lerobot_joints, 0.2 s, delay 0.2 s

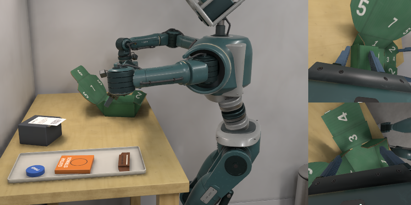R joints 99 33 -97 90 -80 92 -35, 482 -147 90, -8 -3 -100, -100 -2 8, 110. L joints 88 45 -94 123 -129 60 -84, 482 78 81, 58 -34 -75, 0 -91 41, 53. Torso joints 392. Base. Camera -158 1500 512, 28 -92 -27, -96 -29 0
{"right_j1.pos": 98.6, "right_j2.pos": 32.8, "right_j3.pos": -96.9, "right_j4.pos": 89.8, "right_j5.pos": -79.6, "right_j6.pos": 91.8, "right_j7.pos": -34.5, "right_grip.pos": 100, "left_j1.pos": 87.5, "left_j2.pos": 45.5, "left_j3.pos": -93.7, "left_j4.pos": 123.0, "left_j5.pos": -128.8, "left_j6.pos": 60.2, "left_j7.pos": -84.3, "left_grip.pos": 48, "t1.pos": 392.1, "forward.pos": 0.0, "left.pos": 0.0, "turn_left.pos": 0.0}

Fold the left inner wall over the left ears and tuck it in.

{"right_j1.pos": 97.4, "right_j2.pos": 35.2, "right_j3.pos": -97.6, "right_j4.pos": 94.7, "right_j5.pos": -79.9, "right_j6.pos": 90.8, "right_j7.pos": -32.3, "right_grip.pos": 100, "left_j1.pos": 87.5, "left_j2.pos": 45.1, "left_j3.pos": -94.3, "left_j4.pos": 122.3, "left_j5.pos": -128.0, "left_j6.pos": 60.6, "left_j7.pos": -85.1, "left_grip.pos": 47, "t1.pos": 391.0, "forward.pos": 0.0, "left.pos": 0.1, "turn_left.pos": 0.0}
